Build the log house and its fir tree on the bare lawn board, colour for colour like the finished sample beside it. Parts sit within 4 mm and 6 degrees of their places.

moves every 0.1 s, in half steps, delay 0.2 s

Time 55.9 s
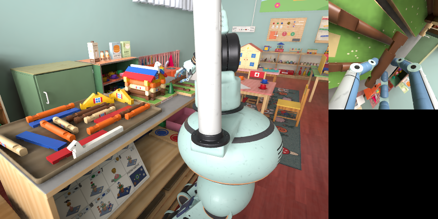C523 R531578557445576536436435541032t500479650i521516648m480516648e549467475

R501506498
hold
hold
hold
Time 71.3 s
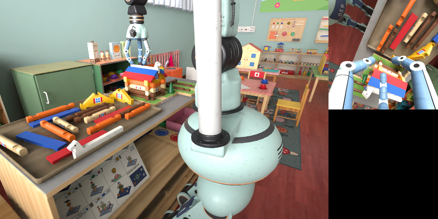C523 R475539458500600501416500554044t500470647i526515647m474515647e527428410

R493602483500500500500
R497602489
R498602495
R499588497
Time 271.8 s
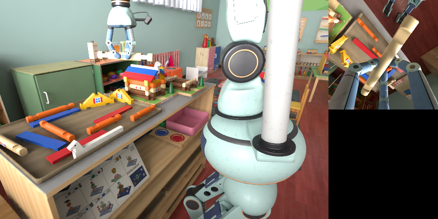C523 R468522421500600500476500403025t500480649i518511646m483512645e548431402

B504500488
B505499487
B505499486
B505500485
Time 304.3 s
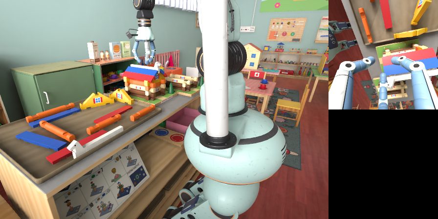C523 R477538472500600501464499593044t500470647i526515647m474515646e531433417

R443522412497468501500
R443522412499468502500
R443524412499470502500
R444526415497470501500
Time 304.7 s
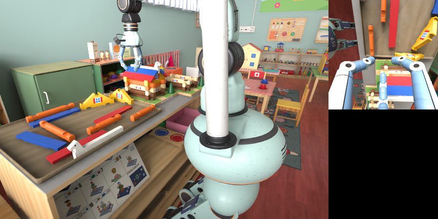C523 R466542455500600501445499584044t500470647i526515647m474515646e528433415

R444532418497470501500
R445542420499470502500
R451556426500472500500
R456568433498476499500
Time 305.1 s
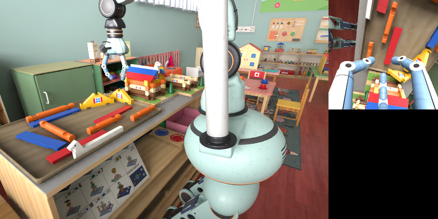C523 R453548436500600501427499569044t500470647i526515647m474515646e520436414

R463582446497482501500
R472592460499490502500
R480592473499494502500
R491578486499498502500
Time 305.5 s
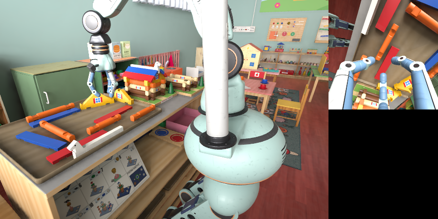C523 R444568421500600501417500555044t500470647i526515647m474515646e505443414

R497560494
R498538499
R499522502
R502510501
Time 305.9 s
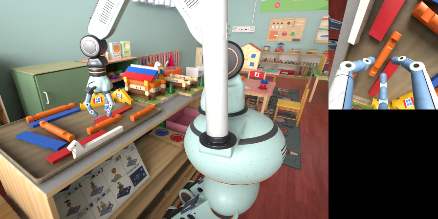C523 R443580419500600500416500554044t500470647i526515647m474515646e495449415

R502506501
R500502500
hold
hold
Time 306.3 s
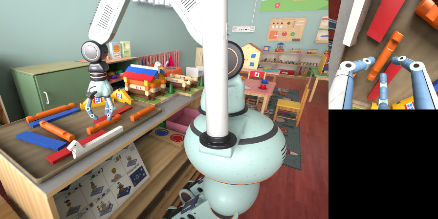C523 R443583419500600500416500554044t500470647i526515647m474515646e494450415

hold
R498512499
R496522500
R496526500
R500522500
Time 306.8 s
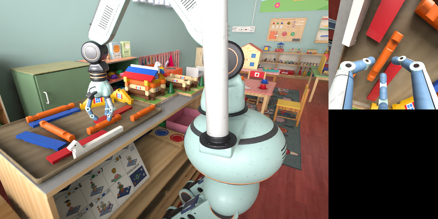C523 R442584419500600500416500554044t500470647i526515647m474515646e492451415

R500520500
R500516500
R500510500
hold
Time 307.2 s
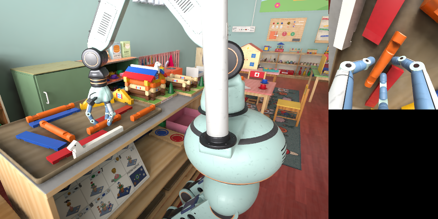C523 R442589419500600500416500554044t500470647i526515647m474515646e490454415

hold
hold
Rt500516500i494496500m506496500
hold
Ri495497500m505497500
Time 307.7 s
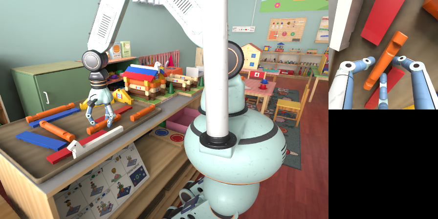C523 R442590419500600500416500554041t500473647i525514647m475514647e489454416

Rt500513498i495497499m505497500
Rt500518495i494494498m507494499
Rt500522492i492491497m509491498
Rt500524488i491486495m510487495
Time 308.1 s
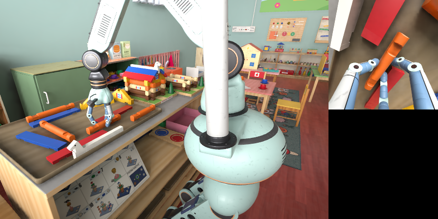C523 R442590419500600500416500554031t500483649i521516648m479516648e489454415

Rt500525485i489482493m510483493
Rt500525484i489478491m509479492
hold
hold
hold
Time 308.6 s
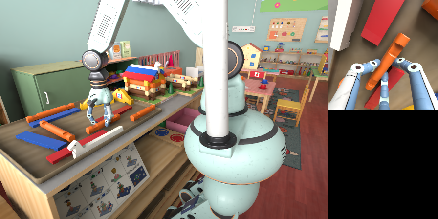C523 R442590419500600500416500554029t500483648i521515647m480515648e489454416

R500488500
R500474500
R502454501
R502434501
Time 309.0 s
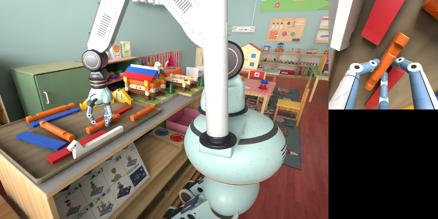C523 R442588419500600500416499554029t500483648i521515647m480515648e491452415

R504414505
R507400508
R512396516
R518398521
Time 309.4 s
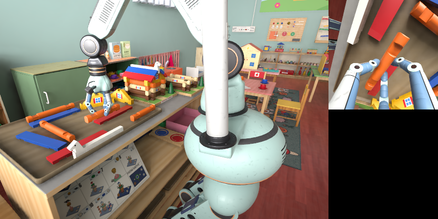C523 R443572420499600501416499554029t500483648i521515647m480515648e504443414

R525400529
R533408540
R540422551
R549432561
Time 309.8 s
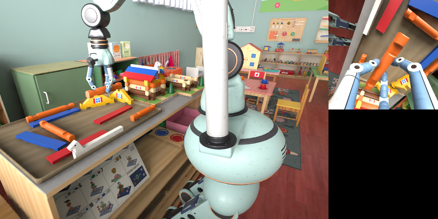C523 R449547427499600501416499554029t500483648i521515647m480515648e520436413

R558452570
R565468578
R566486581499500497500
R568496584
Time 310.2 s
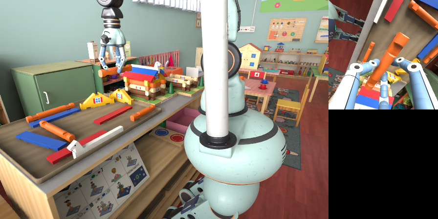C523 R461535442499600500416499554029t500483648i521515647m480515648e532432412

R566502583
R568502584
R568502584
R570502585
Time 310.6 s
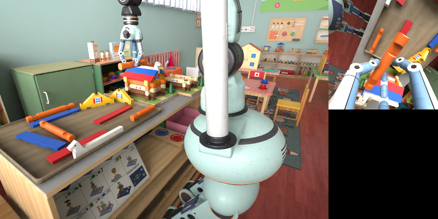C523 R476535460500600499416500554029t500483648i521515647m480515648e536431412

R568504584
R566504583
R566502583502502496500
R568502584
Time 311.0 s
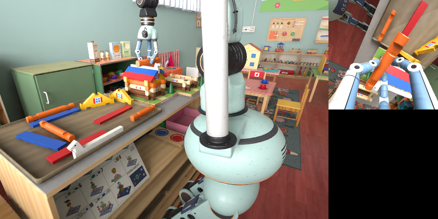C523 R491535479500600499416501554029t500483648i521515647m480515648e534432415

R568502584
R570504585
R570504585
R567502586
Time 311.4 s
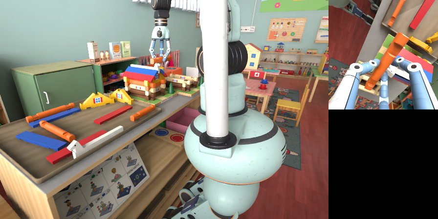C523 R505535495501600499417502555029t500483648i521515647m480515648e533434424

R569502587
R569504587
R568506584
R568508584
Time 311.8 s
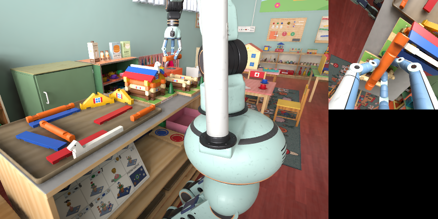C523 R520535514501600499417502555029t500483648i521515647m480515648e534438437

R567518582
R566530581
R560548573
R553566565502502496500
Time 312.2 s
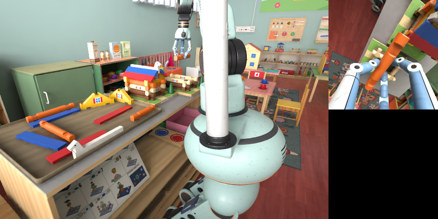C523 R536539534502600499417502555029t500483648i521515647m480515648e537446453

R540582549
R527592535
R516586520
R507570508
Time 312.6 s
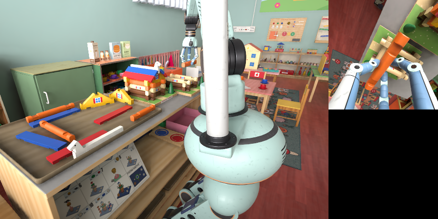C523 R545553544503600499417503556029t500483648i521515647m480515648e541457467

R501548503
R497528501
R498516499
R500508500
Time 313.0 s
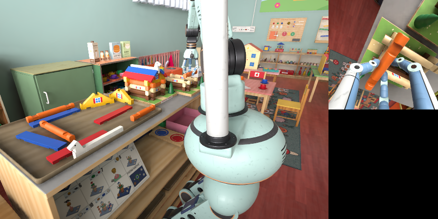C523 R547566547503600499417503556029t500483648i521515647m480515648e541461471

R500504500
hold
hold
R500500500
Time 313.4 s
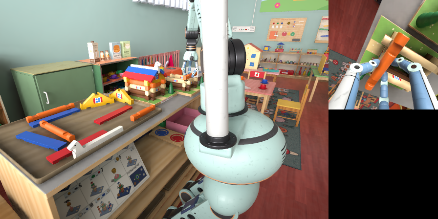C523 R547568547503600500417503556029t500483648i521515647m480515648e541462472

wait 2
R498504499
R498506499500498500500
R498508499
R500508500
R500510500
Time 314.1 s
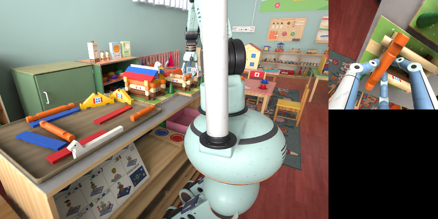C523 R546569546503600500417503555029t500483648i521515647m480515648e541462472

R500510500
R500508500
R500508500
R500508500
